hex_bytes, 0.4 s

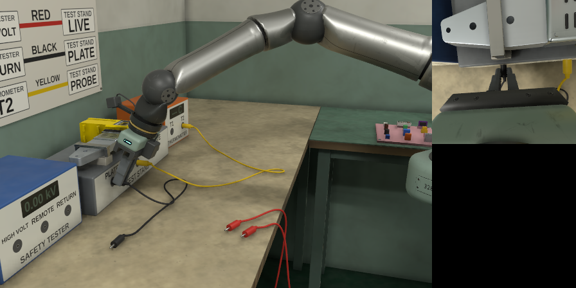R -209 380 950, -43 90 3, 26 9 96, 12. Base. Camera 439, 0 30 95, 100 0 0

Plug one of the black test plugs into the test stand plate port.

7718017B8800800800FFF8037FD801
